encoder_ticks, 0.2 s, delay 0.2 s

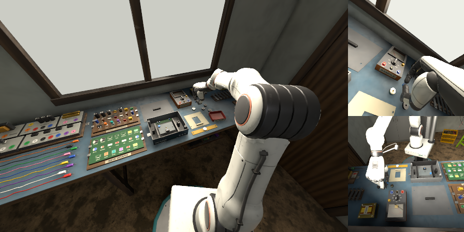R joints 3 16 99 22 36 -55, 715 47 66, 5 3 -100, 93 35 6, 0, tips 24 53 155, 26 79 157, 9 64 89, -14 61 79, -31 60 71. Torso joints 338. Base. Head 4 45. Camera 22 162 606, 70 5 -71, 8 -100 0
2082,2231,3172,2296,2458,1424,0,24,53,155,26,79,157,9,64,89,-14,61,79,-31,60,71,338,0,0,2048,2097,2566

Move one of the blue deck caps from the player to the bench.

2098,2300,3158,2382,2399,1350,0,28,79,139,31,55,142,9,64,89,-14,61,79,-31,60,72,338,0,0,2048,2098,2566
